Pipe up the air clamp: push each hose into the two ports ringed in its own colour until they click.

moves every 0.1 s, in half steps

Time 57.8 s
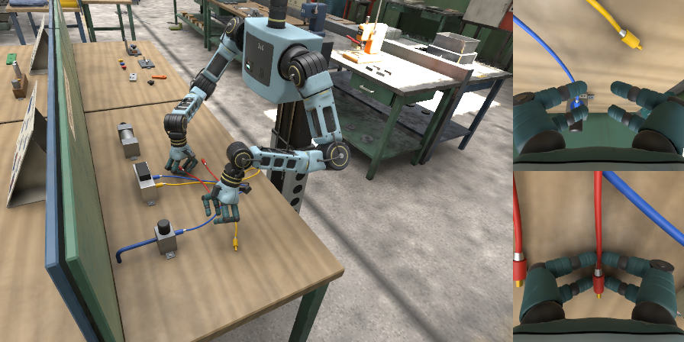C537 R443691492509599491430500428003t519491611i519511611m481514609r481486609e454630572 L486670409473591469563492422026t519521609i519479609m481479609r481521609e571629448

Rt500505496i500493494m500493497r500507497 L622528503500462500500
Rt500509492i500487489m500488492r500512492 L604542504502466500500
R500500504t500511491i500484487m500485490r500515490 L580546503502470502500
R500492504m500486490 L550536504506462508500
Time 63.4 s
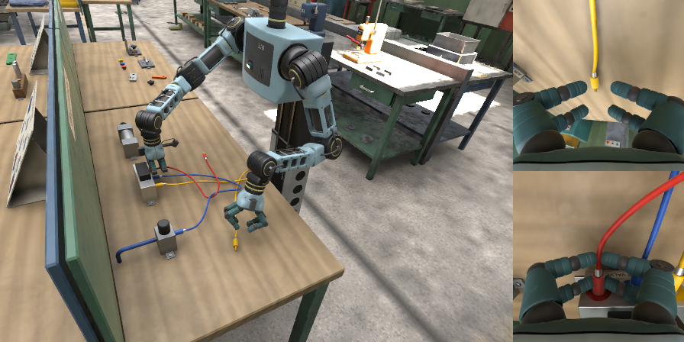C537 R420682481502600501546500411002t519492609i519510609m481512608r481488608e444612552 L503678409479591465597524504026t519521609i519479609m481479609r481521609e574637477

hold
hold
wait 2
R500496504m500480482r500519482
Rt500509491i500485486m500486488r500514488
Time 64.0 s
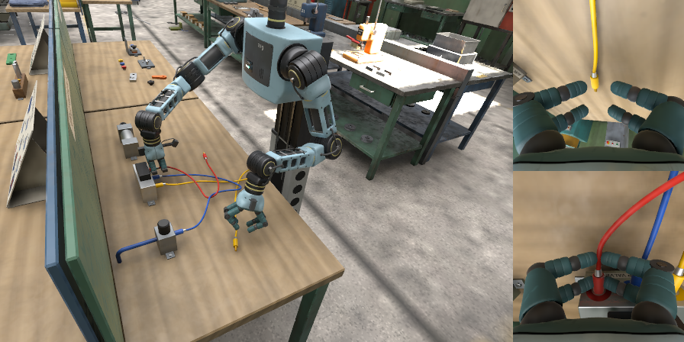C537 R420682482503600502546500411002t519492609i519510609m481512608r481488608e444612552 L503678409479591465597524504026t519521609i519479609m481479609r481521609e574637477

Rt500497497i500499495m500498496r500502496
R500498502t500489499i500509499m500507500r500493500
R500496502t500488501i500512501m500509501r500491501
R500494502i500511501m500509502r500492502
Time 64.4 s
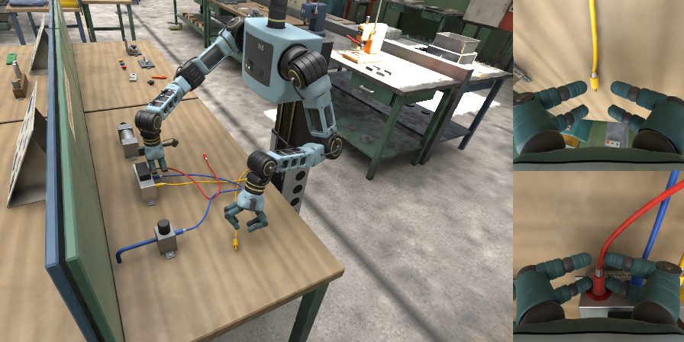C537 R420682482502600502546500411018t519483608i519516609m481517608r481483608e444612552 L504678410479591465597524504026t519521609i519479609m481479609r481521609e574637477

R502484504i500506501m500504501r500496501
R506474506498500500500t500499500i500501500e485494515
R515462513492504504500m500499500
R525458521486508511500
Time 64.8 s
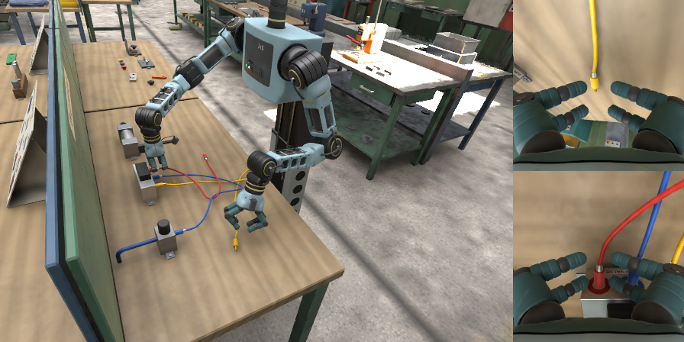C537 R421679482502600501546500411026t519479609i519521609m481521609r481479609e442612554 L504678409479591465597524504026t519521609i519479609m481479609r481521609e574637477

R533460531479512515500
R537466535471514517500
R537470539467516519500
R540474541463518519500
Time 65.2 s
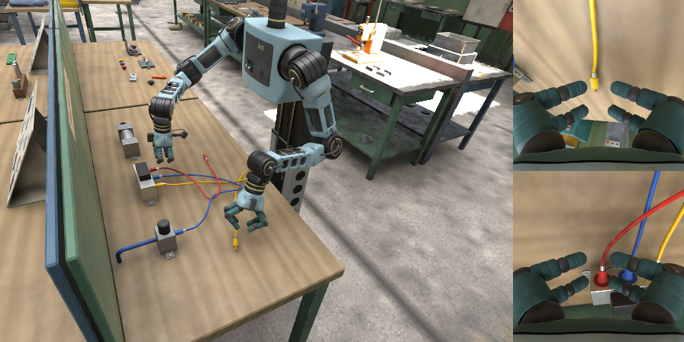C537 R426673486492599487540491409026t519479609i519521609m481520609r481479609e438616570 L504678410479591465597524504026t519521609i519479609m481479609r481521609e574637477

R544476546463520517500
R550478552463520515500
R563478566468524509500
R573478579476526501500
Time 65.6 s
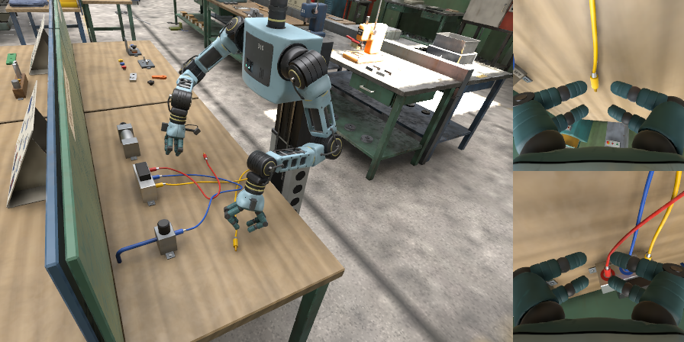C537 R433669494480593469531476408026t519479609i519521609m481520609r481479609e440620587 L503678410479591465597524504026t519521609i519479609m481479609r481521609e574637477

R582482591484528493500
R586488597491530486500
R588498601495532482500
R586508601497532478500
